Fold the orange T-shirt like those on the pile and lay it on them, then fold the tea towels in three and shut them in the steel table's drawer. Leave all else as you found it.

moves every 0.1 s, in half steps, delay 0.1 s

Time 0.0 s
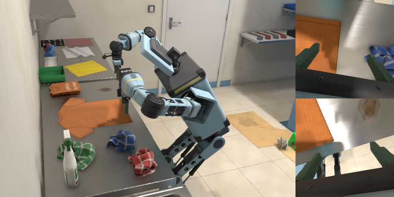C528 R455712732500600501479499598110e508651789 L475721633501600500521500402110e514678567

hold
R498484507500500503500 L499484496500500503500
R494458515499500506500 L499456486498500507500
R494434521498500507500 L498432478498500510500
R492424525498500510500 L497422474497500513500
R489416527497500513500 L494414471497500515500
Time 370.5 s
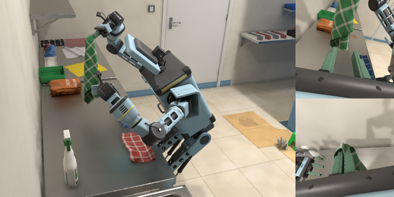C528 R422627670434543439445527579002e450662752 L442677615471531591595500530034e516708551

R500500500479514481500
R500500500479514481500
R500500500479512481500
R500500500479512481500
R500500500479514481500
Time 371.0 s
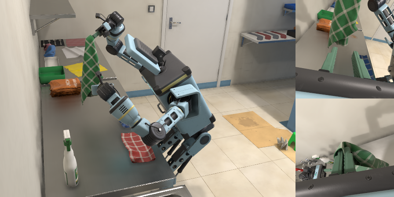C528 R421627670434543438462551577002e449663751 L442677615471531591595500530034e516708551

R500500500480514482500
R502500499480514482500
R500500500479514481500
R500500500479512481500
R500500500479512481500
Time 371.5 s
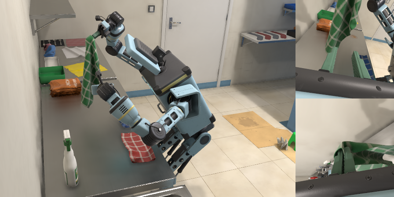C528 R422627670433543439482571569002e448664750 L442677615471531591595500530034e516708551

R500500500479514481500e501498502
R500500500479514481500
R500500500479514481500
R500500500479514481500
R500500500479514481500
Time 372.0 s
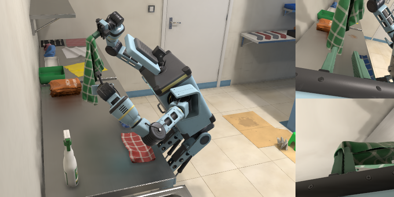C528 R422627670433543439504584554002e448664750 L442677615471531591595500530034e516708551

R500500500479512481500
R500500500479512481500
R500500500479514481500
R500500500479514481500
R500500500479512481500
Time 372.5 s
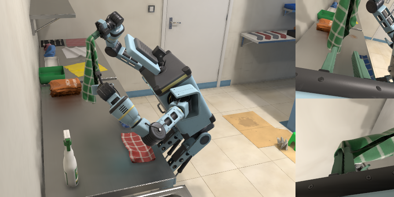C528 R422627670434542438528590532002e447665748 L442677615471531591595500530034e516708551

R500500500479512481500
R500500500479514481500
R500500500481514480500
R500500500482514481500
R500500500488508489500
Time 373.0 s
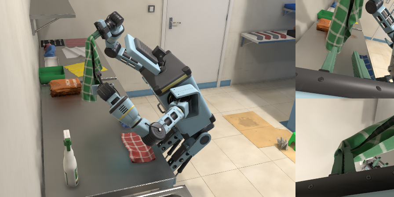C528 R422627670434543438545588513002e447666747 L442677615471531591595500530034e516708551

hold
hold
hold
hold
hold
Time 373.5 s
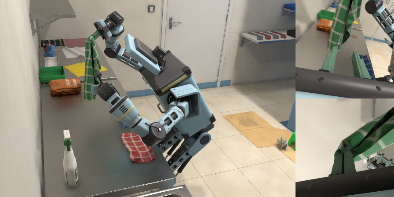C528 R422627670434543438548587509002e447666746 L442677615471531591595500530034e516708551

hold
hold
hold
hold
hold
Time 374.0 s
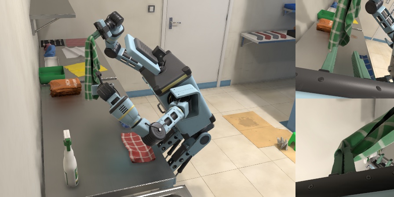C528 R422627670434543438548587509002e447666747 L442677615471531591595500530034e516708551

hold
hold
hold
hold
hold
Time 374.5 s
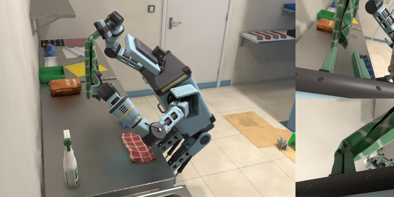C528 R422627670434543438548587509002e447666747 L442677615471531591595500530034e516708551

hold
hold
hold
hold
hold
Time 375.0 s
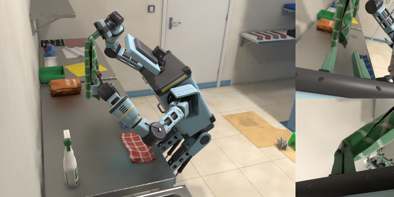C528 R422627670434543438548587509002e447666747 L442677615471531591595500530034e516708551

hold
hold
hold
hold
hold
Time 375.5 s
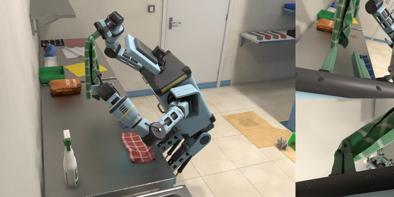C528 R422627670434543438548587509002e447666747 L442677615471531591595500530034e516708551

hold
hold
hold
hold
hold
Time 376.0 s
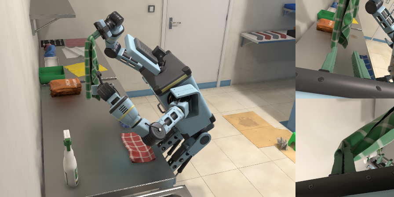C528 R422627670434543438548587509002e447666747 L442677615471531591595500530034e516708551

hold
hold
hold
hold
hold
hold
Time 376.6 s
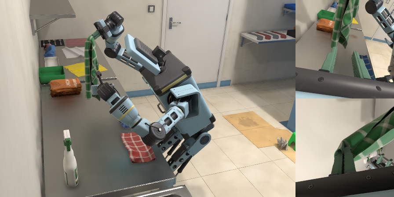C528 R422627670434543438548587509002e447666747 L442677615471531591595500530034e516708551

hold
hold
hold
hold
hold
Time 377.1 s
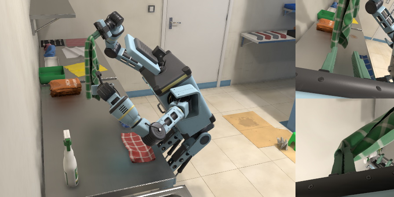C528 R422627670434543438548587509002e447666747 L442677615471531591595500530034e516708551

hold
hold
hold
hold
hold
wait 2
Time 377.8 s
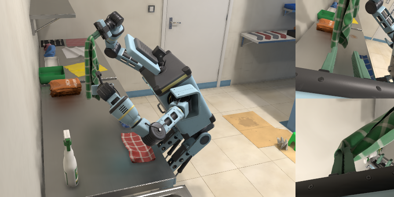C528 R422627670434543438548587509002e447666747 L442677615471531591595500530034e516708551

hold
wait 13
R500500500510494510500e504494507
R500500500518488519500
R500498500523484522500
R500500500523484522500
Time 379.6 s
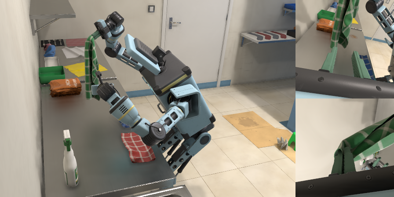C528 R422627670434542438537590523002e447665748 L442677615471531591595500530034e516708551

R500500500523484522500
R500500500523484522500
R500500500525484524500
R500500500523484522500
R500500500523484522500
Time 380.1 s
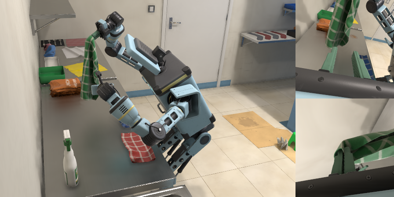C528 R422627670434542438512588547002e448665749 L442677615471531591595500530034e516708551

R500500500523486522500
R500500500523486522500
R500500500523484522500
R500500500526484522500
R500500500525484524500e505492509
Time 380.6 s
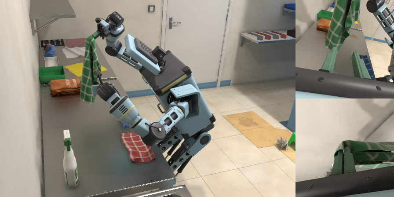C528 R421627670434542439487574566002e448664750 L442677615471531591595500530034e516708551

R500498500523484522500
R500498503523484522500
R500500500523484522500
R500500500523486522500
R500500500523486522500
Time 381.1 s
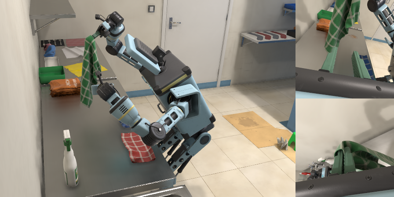C528 R421627670433542438463553576002e449663752 L442677615471531591595500530034e516708551

R500500500523484522500
R500500500523484522500
R500500500523484522500
R500500500523484522500
R500500500526484522500
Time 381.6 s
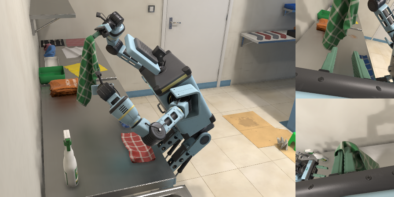C528 R421627670434542438443525578002e449662753 L442677615471531591595500530034e516708551

R500500500526486522500
R499500498526486522500
R499500498526486522500
R499500498526484522500e505494506
R500500500526484522500
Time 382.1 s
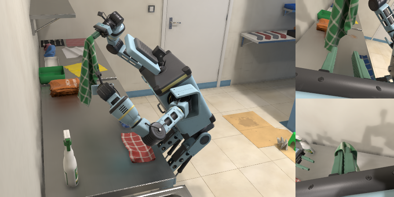C528 R421627669433543439430492571002e451661753 L442677615471531591595500530034e516708551

R498500501526486522500
R497500500525486521500
R499500498525484521500
R499500498526484522500
R497500500526486522500
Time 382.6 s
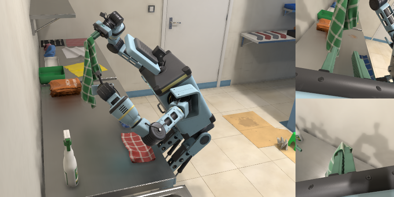C528 R421627669433544441426461555002e451660753 L442677615471531591595500530034e516708551

R498500501526486522500
R500500500526486522500
R499500498526484522500
R497500500526484522500
R497500500526486522500e507492505
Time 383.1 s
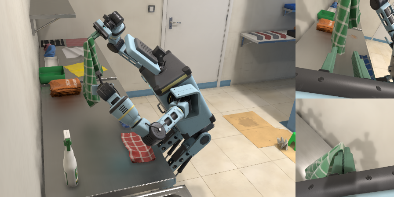C528 R420627669431544442431435532002e452659753 L442677615471531591595500530034e516708551

R497498500526486522500
R500498500525486521500
R499500498526484522500
R499502498526484522500
R497500500526486522500
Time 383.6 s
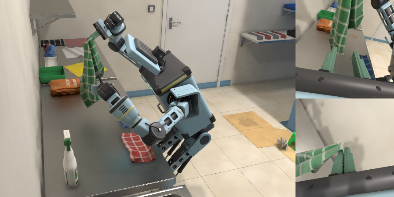C528 R420627669430544444445417505002e453657754 L442677615471531591595500530034e516708551

R497500500526486522500
R499500498525486521500
R500498500526484522500
R499498498526484522500
R496500498528488518500e496502485
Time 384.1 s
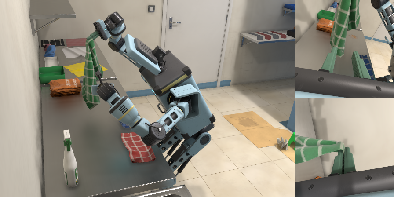C528 R419627669429543444465410476002e453657754 L442677615471531591595500530034e515708551

R493502498531492516500
R492502496532494517500
R492502496532492517500
R493500498531492516500
R493500498531494516500
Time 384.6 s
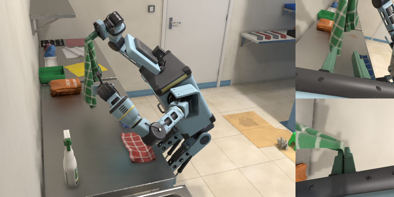C528 R417628668426547452481417448002e454654750 L442677615471531591595500530034e516708551

R493500498533494515500
R492500499534492516500
R492500499531492516500
R492500496531492516500
R492498496531492516500
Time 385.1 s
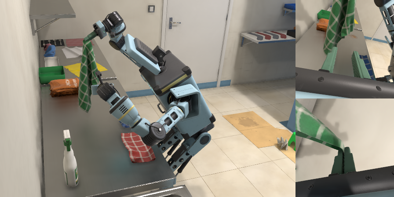C528 R415628668421549462496435424002e457651746 L442677615471531591595500530034e516708551

R493498498532494517500
R493500498531494516500
R490500498533492515500
R490498498533492515500
R493498498531492516500e499500486
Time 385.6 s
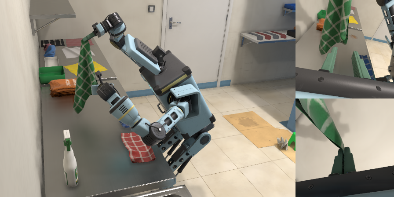C528 R412627667417547471510461408002e459649743 L442677615471531591595500530034e516708551

R496500498530488514500
R499500498530486512500
R500500500530484509500
R500500500530484509500
R500500500529484510500
